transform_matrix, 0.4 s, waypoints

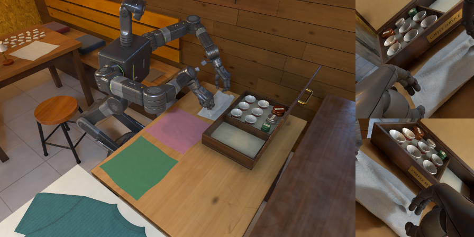R 504 5 48, 1 7 -100, 100 -6 0, 21, tips 15 30 123, 23 66 125, 6 65 124, -10 40 65, -21 39 59. L 539 198 48, -3 -6 -100, -93 37 0, 27, tips 15 -26 124, 24 -68 125, 6 -68 125, -10 -40 66, -22 -40 59. Base. Camera 780 -1019 899, -30 68 -67, 92 38 -2
right matrix: 0.058 0.998 0.006 0.504 0.996 -0.059 0.067 0.005 0.068 0.002 -0.998 0.048; gripper: 0.021; thumb: 0.015 0.030 0.123; index: 0.023 0.066 0.125; middle: 0.006 0.065 0.124; ring: -0.010 0.040 0.065; little: -0.021 0.039 0.059
left matrix: -0.365 -0.931 -0.027 0.539 -0.928 0.366 -0.064 0.198 0.070 0.001 -0.998 0.048; gripper: 0.027; thumb: 0.015 -0.026 0.124; index: 0.024 -0.068 0.125; middle: 0.006 -0.068 0.125; ring: -0.010 -0.040 0.066; little: -0.022 -0.040 0.059
base: 0.000 0.000 0.000

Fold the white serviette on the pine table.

right matrix: 0.002 1.000 0.008 0.504 0.995 -0.003 0.104 0.029 0.104 0.007 -0.995 0.023; gripper: 0.027; thumb: 0.015 0.026 0.125; index: 0.023 0.069 0.126; middle: 0.006 0.068 0.125; ring: -0.010 0.040 0.066; little: -0.021 0.039 0.060
left matrix: -0.386 -0.922 -0.033 0.537 -0.918 0.387 -0.089 0.200 0.095 -0.005 -0.995 0.022; gripper: 0.028; thumb: 0.015 -0.025 0.125; index: 0.023 -0.068 0.126; middle: 0.006 -0.069 0.126; ring: -0.010 -0.040 0.067; little: -0.021 -0.040 0.059
